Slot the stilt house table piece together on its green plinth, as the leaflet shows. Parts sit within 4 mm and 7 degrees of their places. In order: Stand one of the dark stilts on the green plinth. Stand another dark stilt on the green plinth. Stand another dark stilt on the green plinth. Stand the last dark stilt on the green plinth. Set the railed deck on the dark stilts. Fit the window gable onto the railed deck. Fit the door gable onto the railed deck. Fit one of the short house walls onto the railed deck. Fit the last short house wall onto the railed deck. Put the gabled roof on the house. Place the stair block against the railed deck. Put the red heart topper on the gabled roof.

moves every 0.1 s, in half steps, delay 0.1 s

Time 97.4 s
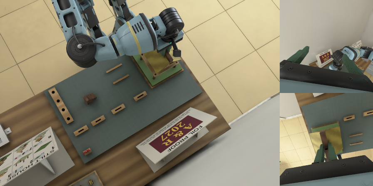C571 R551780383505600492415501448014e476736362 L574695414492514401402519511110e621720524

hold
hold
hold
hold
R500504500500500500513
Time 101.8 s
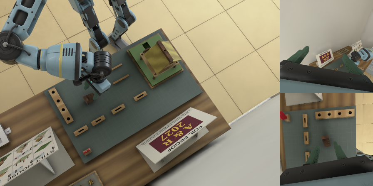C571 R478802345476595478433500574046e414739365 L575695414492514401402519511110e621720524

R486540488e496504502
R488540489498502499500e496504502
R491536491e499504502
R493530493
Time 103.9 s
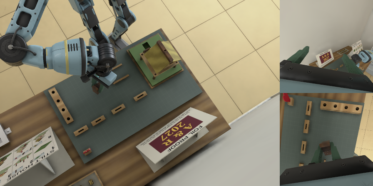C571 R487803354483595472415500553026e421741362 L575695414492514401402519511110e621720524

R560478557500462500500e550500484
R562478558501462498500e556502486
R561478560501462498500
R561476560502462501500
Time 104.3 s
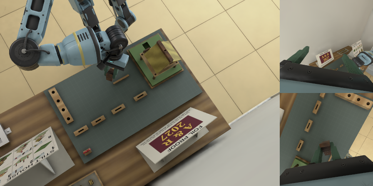C571 R499798365491594469405501530026e430741360 L574695414492514401402519511110e621721524

R562476558502462501500
R562478558500462500500
R561478560500462500500e570496498
R561478560501462498500e572492502
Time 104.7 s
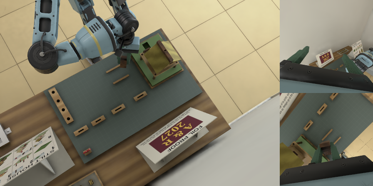C571 R514793380501595467400500498026e449742358 L575695414492514401402519511110e621720524

R561478560501462498500e571492504
R559482559500462500500e573496507
R561488560500462500500e572498512
R559502559501464498500e567504516
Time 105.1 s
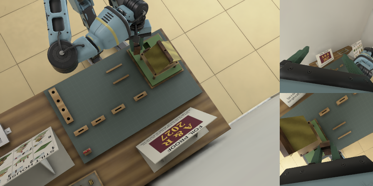C571 R527788393510595469405500469026e465741360 L574695414492514401402519511110e621720524

R549538549501470498500e550522516
R536570535500478500500e532538517
R522574521500486500500e517538514
R512560514501490498500
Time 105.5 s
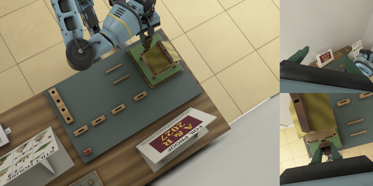C571 R536796402515595472412500452026e473745363 L575695414492514401402519511110e621721524

R504542508
R503520502
R502510501
hold
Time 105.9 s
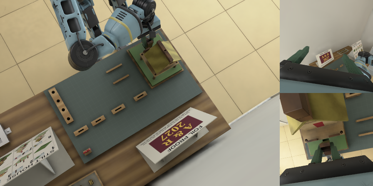C571 R538805404517595473415501448026e474750364 L574695414492514401402519511110e621720524

hold
R500500500
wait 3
R501508498499500502500
R504514498498500503500
R505512496
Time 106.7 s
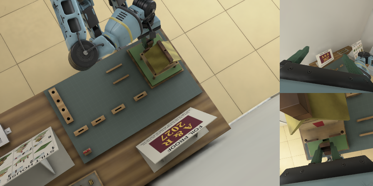C571 R538807404517595472415500448026e474751365 L574695414492514401402519511110e621720524

R505506493
R503502495
R502502497
R501504498
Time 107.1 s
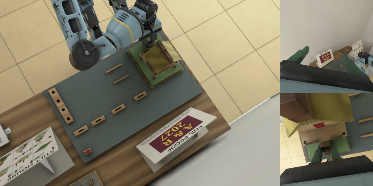C571 R539808403516595472415499448026e475752365 L574695414492514401402519511110e621721524

R500506500
R500506500
R500510500
R500514500
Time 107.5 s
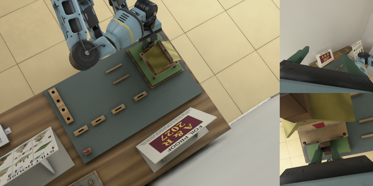C571 R540809403516595472415499448026e474752365 L575695414492514401402519511110e621721524

R500518500
R500512500
hold
hold
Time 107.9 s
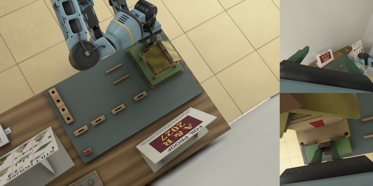C571 R540812403516595472415499448026e474754366 L574695414492514401402519511110e621720524

R500500500500500500513
hold
hold
hold
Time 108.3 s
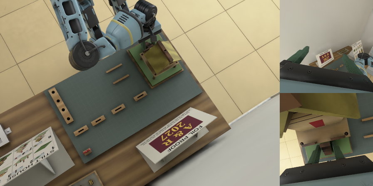C571 R540812403516595472415499448039e474754366 L575695414492514401402519511110e621721524

R500484500
R500458500e505474493
R499432494500502500500e502460490
R494416488500504500500e498454486
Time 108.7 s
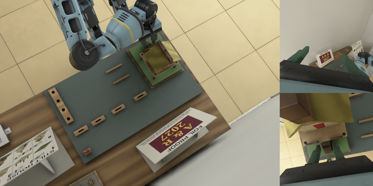C571 R539804402516595472414499448039e475749364 L574695414492514401402519511110e621720524

R489406480500508500500e490450486
R485400470500512500500e484446484
R480402456500516500500e474430482
R472416443499522502500e458426480
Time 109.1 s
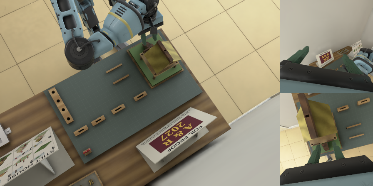C571 R537785398515594471411500454039e472740362 L575695414492514401402519511110e621720524

R464442426497528500500e443448484
R456486410498534499500e427486485
R450518401500538500500e423508487
R449528398497538500500e427512493
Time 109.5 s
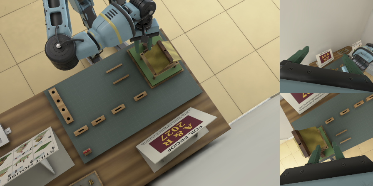C571 R528777380508594467403500476039e460730358 L575695414492514401402519511110e621721524

R450528401497538500500e431510498
R450530401497538500500e440510502
R450530401497538500500e444510502
R449530403498538499500e453508504
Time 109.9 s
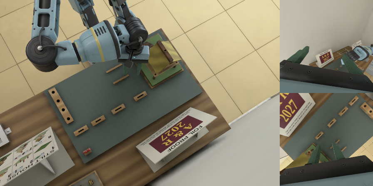C571 R517783358498594465400499504039e445733357 L574695414492514401402519511110e621720524

R449530403497538500500
R452528402497538500500
R450528404497538500500
R449528403497538500500
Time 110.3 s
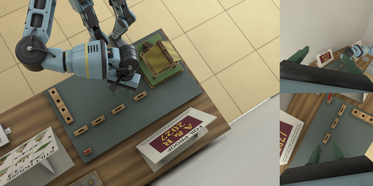C571 R506790337487593467406499533039e436735358 L574695414492514401402519511110e621721524

R449528403497538500500e492504501
R450528404497538500500e502508501
R450528404497536500500
R450530404497536500500
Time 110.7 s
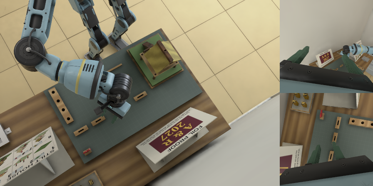C571 R495796316478593471419499559039e434737358 L574695414492514401402519511110e621721524

R452530405497536500500
R455528407497536500500
R460528418497532500484
R468526434497526500500
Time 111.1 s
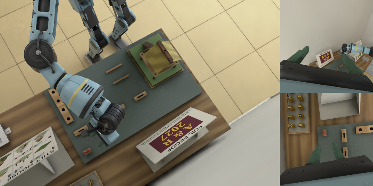C571 R484802295470593477439499579038e441740358 L574695414492514401402519511110e621720524

R479522451497518500500
R488516472499510502500
R496508488499504502500
hold
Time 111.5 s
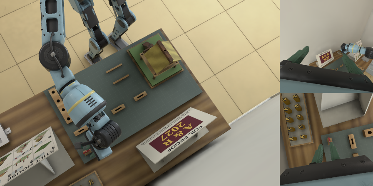C571 R479807286466592481449499586023e453743359 L575695414492514401402519511110e621720524

hold
hold
hold
hold
R489516509
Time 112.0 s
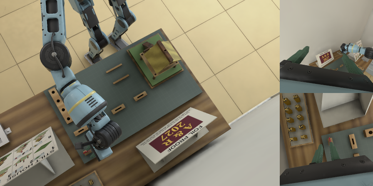C571 R479807286466592480449500586023e453743359 L574695414492514401402519511110e621720524

R476532517500498497500
R474538509
R482536497
R495524497
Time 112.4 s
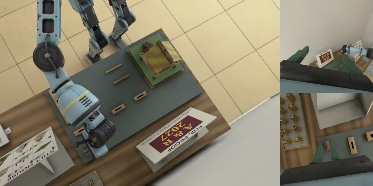C571 R475814288468592480448501585023e447746359 L574695414492514401402519511110e621720524

hold
hold
R498498499500500500478
hold
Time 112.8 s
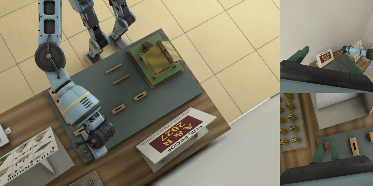C571 R475815288468592480448500585016e447747359 L574695414492514401402519511110e621720524

hold
hold
hold
hold
R500482500e493484495
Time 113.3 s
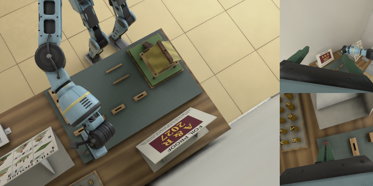C571 R475815288468592480448500585003e447747359 L574695414492514401402519511110e621720524

R505462503
R518450523
R534448546
R549452562
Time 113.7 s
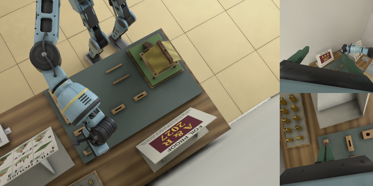C571 R479805292468592479448501585003e443741358 L574695414492514401402519511110e621721523

R557458572
R561462577
R562464578e510486497
R562466578e520486497
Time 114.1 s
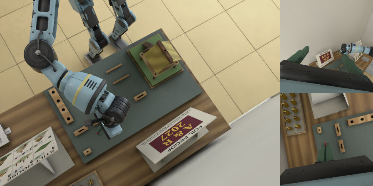C571 R490798306468592479448501585003e441740358 L575695414492514401402519511110e621721523

R563466581e526490498
R564466579e533494499
R562466578e540494499
R562468578e544492500
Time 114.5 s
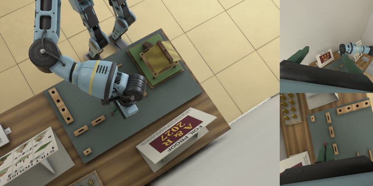C571 R505789326468592479448501585003e448737358 L575695414492514401402519511110e621721524

R562466578e550474499
R562468578e554456499
R562464578499502502500e558444504
R562464578e564438511
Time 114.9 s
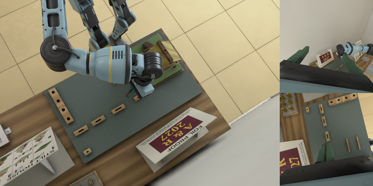C571 R517783341467592479448501585003e456732357 L574695414492514401402519511110e621721523

R562464578502500501500e564436516
R562466578e565434522
R562466578e570430530
R562464578e571428538
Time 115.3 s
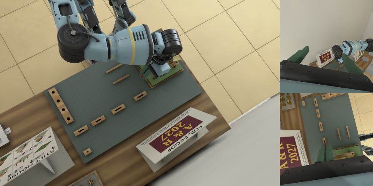C571 R531775358467592478448501585003e470718361 L575695414492514401402519511110e621721524

R562464578e571434545
R562468575e570454547
R560472574e566458552
R548486561500502500500e554470545
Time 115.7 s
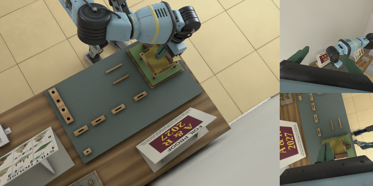C571 R546767377466592478448501586003e490702373 L574695414492514401402519511110e621720524

R535496544e538492529
R520504524
R507508510
R502508501
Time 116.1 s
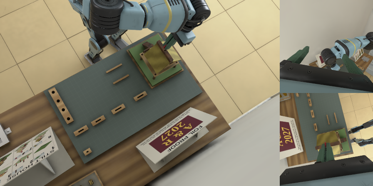C571 R551767383466592478449501586003e495701377 L575695414492514401402519511110e621721524

hold
R500502500
hold
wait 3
R500504497501498498500
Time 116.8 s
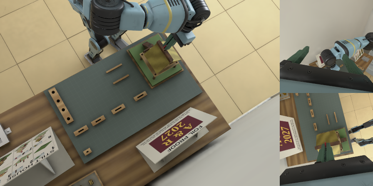C571 R551768383466592479449501586003e495702377 L574695414492514401402519511110e621721524

R498508496
R497510498501498498500
R498508499
R500508500
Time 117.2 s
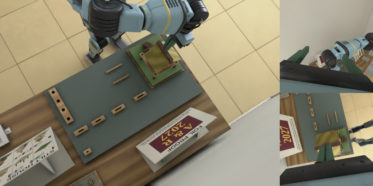C571 R550770383468592479448501585003e494703376 L574695414492514401402519511110e621721524

R500510500
R500512500
R500512500
R500508500
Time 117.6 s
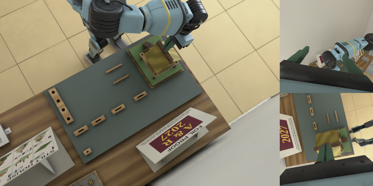C571 R550772383468592479448501585003e495704376 L574695414492514401402519511110e621721524

hold
hold
R500502500500500500513
hold
hold
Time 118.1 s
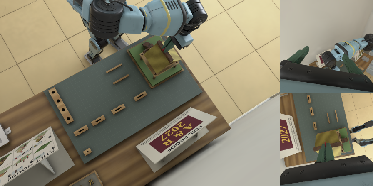C571 R550772383468592479448501585007e495704376 L574695414492514401402519511110e621721524

hold
R500486500
R500462500
R488446496
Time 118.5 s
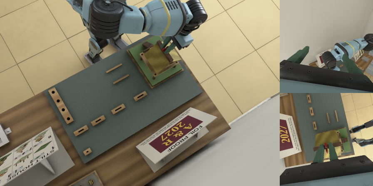C571 R550772383468592479448501585016e495704376 L575695414492514401402519511110e621721524

R465448490e465450497
R439462482e440446487
R418480477e424464473
R407494476e415484464
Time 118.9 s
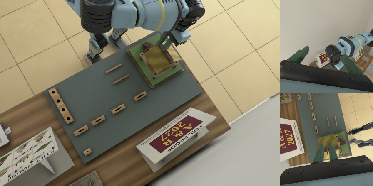C571 R541761380468592478448502585016e482693373 L575695414492514401402519511110e621720524

R404500474e408490467 Le500498500
R404496474
R405496475
R417494478
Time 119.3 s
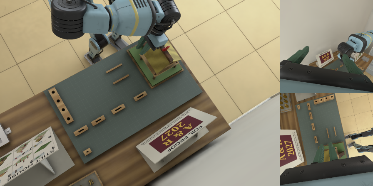C571 R522760375468592479448501585016e467692368 L575695414492514401402519511110e621720524

R434498483
R459498488
R485498494
R498500499
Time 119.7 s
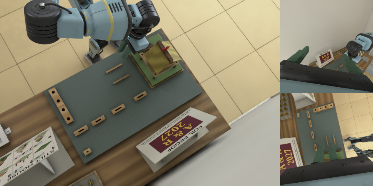C571 R507759371468592479448502585016e451693365 L574695414492514401402519511110e621720524

hold
hold
hold
hold
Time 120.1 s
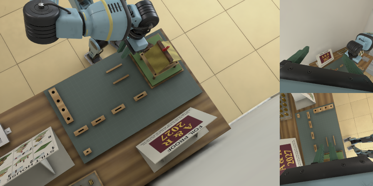C571 R508759371468592479448501585016e452693365 L575695414492514401402519511110e621720524

hold
hold
hold
hold
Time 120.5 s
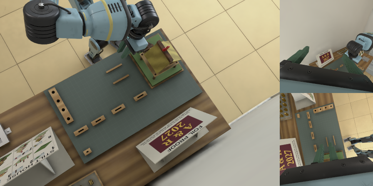C571 R508760371468592479448501585016e452693365 L575695414492514401402519511110e621720524

hold
hold
hold
hold
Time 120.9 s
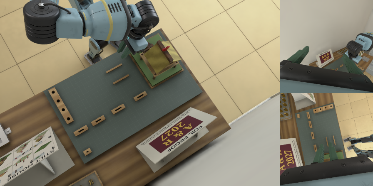C571 R508760371468592479448501585016e452693365 L574695414492514401402519511110e621720524

done
